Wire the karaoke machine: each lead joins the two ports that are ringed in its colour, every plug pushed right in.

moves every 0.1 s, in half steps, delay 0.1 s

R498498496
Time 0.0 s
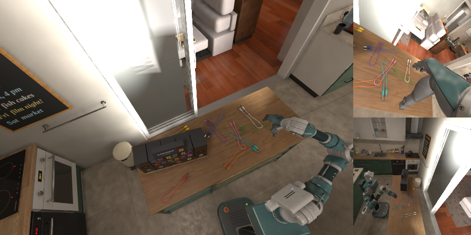C558 R614747372500600500476500597096t515488623i521606624m504606625r487607622l472604602e690737327

Rm500498500
Ri498500500m500481499r500489501l500498501
Ri496500500m500456485r500458494l502476507
Ri495500500m502445462r502437467l506446496
Rm502460457r503451448l507440468
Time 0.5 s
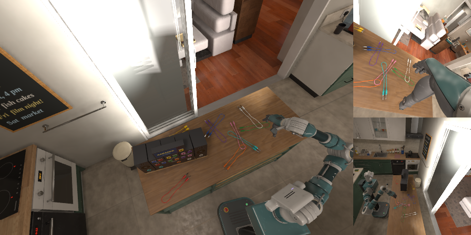C558 R614747372500600500476500597091t515488623i519605624m504583622r487589622l472597606e690737327

Ri498500500m502484470l505463455
Rm501496487l501490465
Rm500499494l500500486
Rm500500496r500500495l500501494
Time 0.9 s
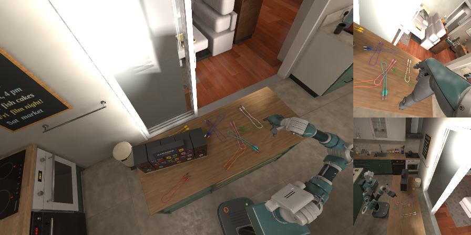C558 R614747372500600500476500597072t515488623i515605624m506544579r490540571l479538566e690737327

Rm500500497 B503504505
B511514516
B522527531
B530538543
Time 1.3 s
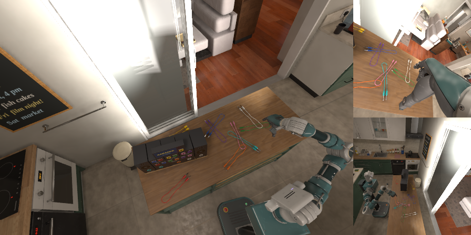C558 R611747373500600500475500597072t515488623i515605624m506543575r490540566l479539560e686737330

B534543549
B531540546
B524530535
B512516518
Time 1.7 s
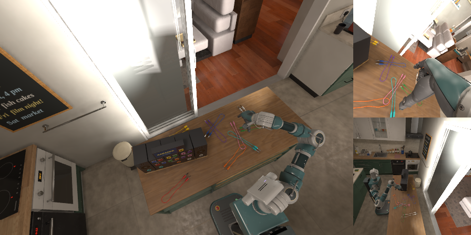C558 R573747384501600500463501593072t515488623i515606624m506543574r490540566l479539560e655737349

hold
hold
hold
hold
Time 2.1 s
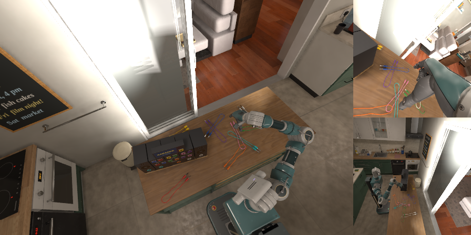C558 R566747383500600500460500592072t515488623i515606624m506543574r490540566l479539560e649738352

hold
hold
hold
hold
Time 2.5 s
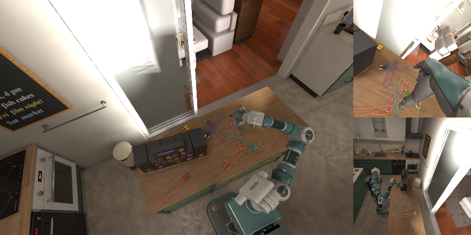C558 R565747384500600500460500592072t515488623i515606624m506543574r490540566l479539560e648737353

hold
hold
R502506504501504502500t500503501i500497501
R507516514502508504500t500509502i500492502
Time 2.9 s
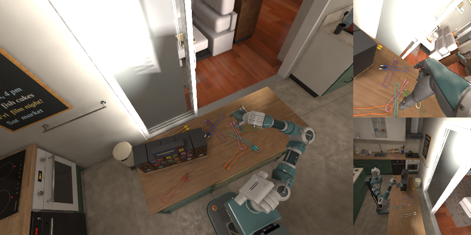C558 R566747384500600500460500592072t515488623i515606624m506543574r490540566l479539560e648737353

R519534529503516505500t500511501i500489501
R529548544504524509500t500512500i500491500
R537560555505530511500t500503500
R540566563506532513500t500504500i500496500
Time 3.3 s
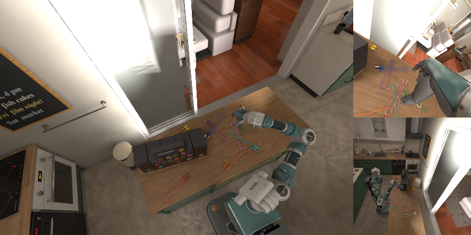C558 R569753390496600502470497595054t515500625i515594625m506543574r490540566l479539560e652742351

R542570566507532514500t500509501i500489501m500500499r500500499l500500499
R545572567507534514500t500501499i500498500m500501500r500501500l501500500
R545570567505534515500t500504500i500495500m500500499
R545572567505534513500t500497500i500504500m500500501
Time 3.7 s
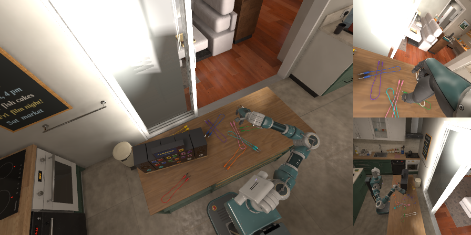C558 R577767404487599507493492599044t515506625i515586626m506544574r490540566l479539559e659749347

R545572567506534513500t500498500
R545572567507534514500
R545570567507534514500
R545570567507534514500
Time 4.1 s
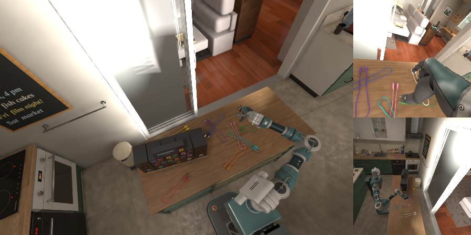C558 R586782419480597514518489598048t516503625i515590626m506544575r490541566l479539560e662755344

R545570567506532513500
R544570565506532513500e491514509
R542570566507534514500
R542570566507534514500
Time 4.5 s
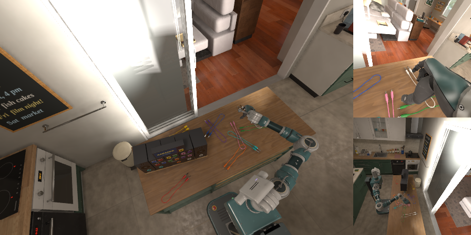C558 R596797434475594523541489591049t515503625i515590626m506544575r490541566l479539560e661759345

R544572565505534515500
R544570565505534515500r500499500
R542570566506534513500
R542570566506534513500
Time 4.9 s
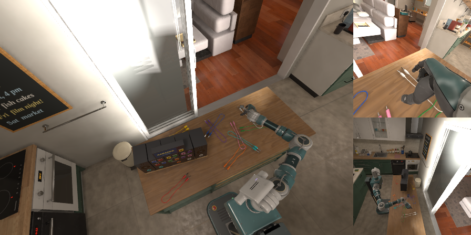C558 R605812449471590533562491578049t515503625i515590626m506544575r490541566l479539560e656763349

R542570566507534514500
R542568566507534514500
R539562559506532513500
R532554551504528512500
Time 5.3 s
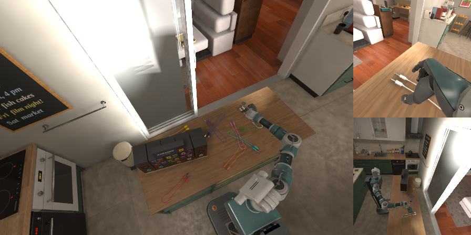C558 R614827464472586543580496560049t515503625i515590626m506544575r490540566l479539560e647771355

R522538536504520507500
R513522522503512505500
R506508508
hold
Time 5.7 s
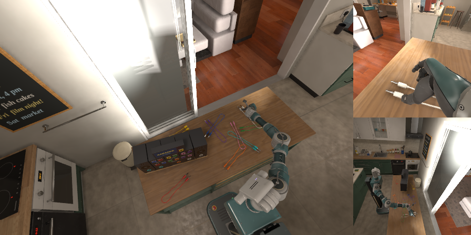C558 R619836473473583549588500548049t515503625i515590626m506544575r490540566l479539560e637776359

R498498496500502500500
hold
hold
hold
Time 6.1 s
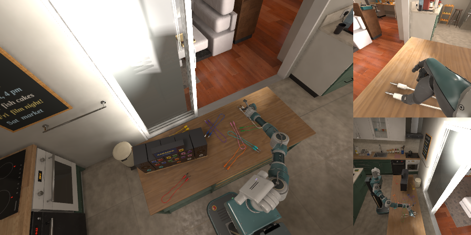C558 R620836473473583549588501547049t515503625i515590626m506544575r490540566l479539560e635776360

hold
R497496495
R497494495
R499494494
hold
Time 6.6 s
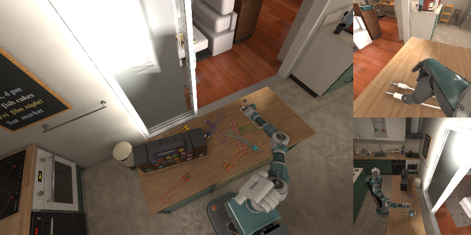C558 R619836473474583549588500547049t515503625i515590626m506544575r490540566l479539560e636776360

hold
hold
R514506502502498499500
R530514505501496497500
R529520504
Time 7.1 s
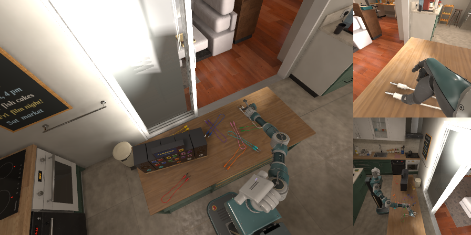C558 R620836473473583549588500547049t515503625i515590626m506544575r490540566l479539560e636776360

R514520502
R504512498
hold
hold
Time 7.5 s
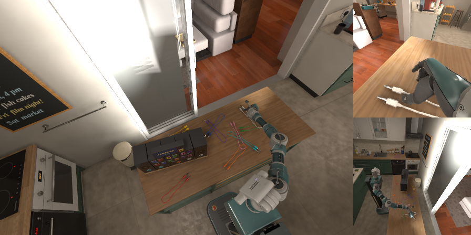C558 R625840474474583549588499548049t515503625i515590626m506544575r490540566l479539560e635778360

hold
R498502496
R498504496
R498506496
R500504496
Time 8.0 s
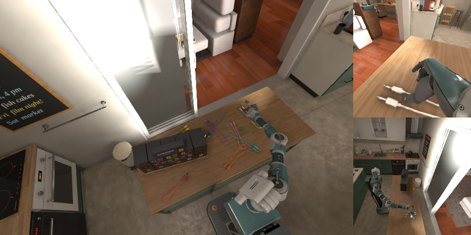C558 R625841474474583549588499548049t515503625i515590626m506544575r490540566l479539560e634778360

R500506496
R498504496
R498504496
R498504496
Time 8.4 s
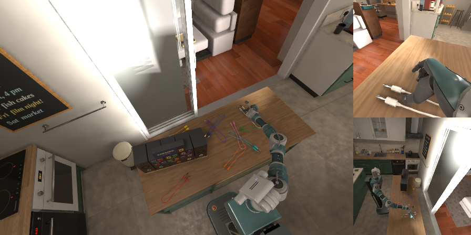C558 R625843474474583549588499548049t515503625i515590626m506544575r490540566l479539560e633779360

R500506496
R498498496t499501500
Rt498501500
Rt497501500
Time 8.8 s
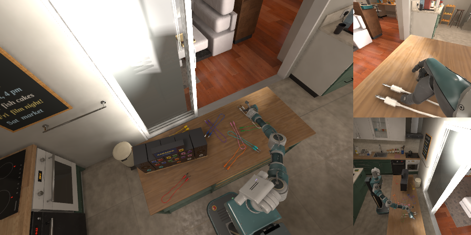C558 R625843474473583549588500548049t517503624i516590626m506544575r490540566l479539560e633779360

hold
Rt498501500
hold
R498498496t498501500
R492496502
R483494506501498502500t497501500
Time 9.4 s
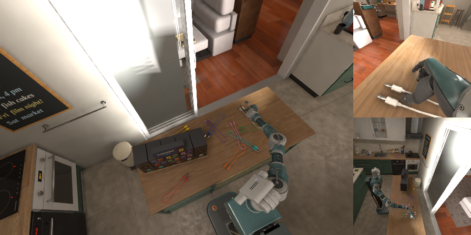C558 R625843475473583549588500548049t515503624i516590626m506544575r490540566l479539560e633779360

R470496506
R464496500t500501500
R460496496t501500500
R464496496t502499500
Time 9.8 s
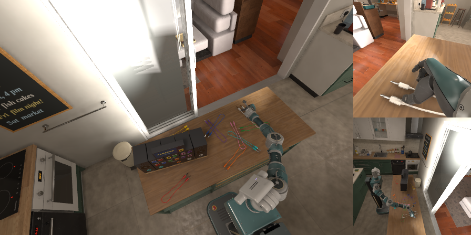C558 R619843476472583549587500549047t513504624i516590626m506544575r490540566l479539560e629780361

R478496496
hold
hold
R500498496
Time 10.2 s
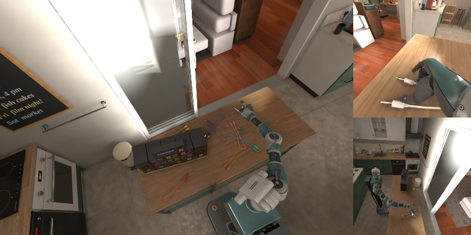C558 R615842476472583549587500549048t515504624i516590626m506544575r490540566l479539560e628780362

hold
Rt500501499i499498497
R498498496t500505493i499493488
R499498498499502498500t501511485i501489483
R499498498t501510484i502490486
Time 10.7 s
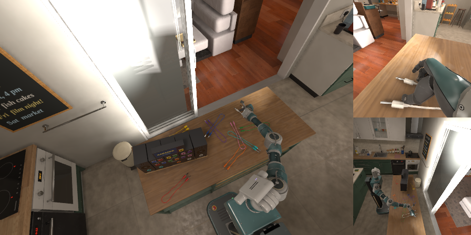C558 R615843476472583549587500549043t515506623i515585621m506544575r490540566l479539560e628780362

R497498499t501510489i502490493
R499500498t501511495i501490498
R499502498t501510498i500495500
R498502496t500503499i500496500
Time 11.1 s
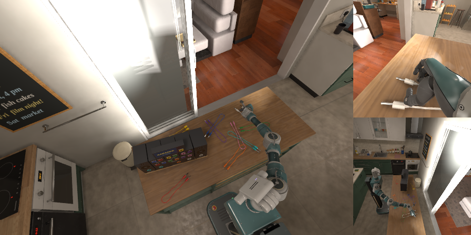C558 R615843477473583549588500548022t517520607i517571608m506544575r490540566l479539560e625780363

R496502497t500499500
R498502496t500498500
R499502498t500500501
R498502496t500505499i501494498m500500498r500501498l500500499
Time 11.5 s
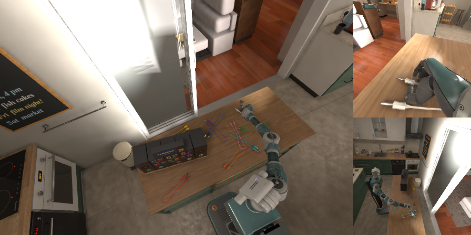C558 R615844477473583549588500548017t517523606i517568608m506544575r490540566l479539560e624781363

R498502496t500502500i500500501m500500499r500501500l499500500
R499502494t500505498i500497499m500500499r500500499
R500502496t500500501i499503501m500500501r500500501l500500501
R499502494t500499500i500502500
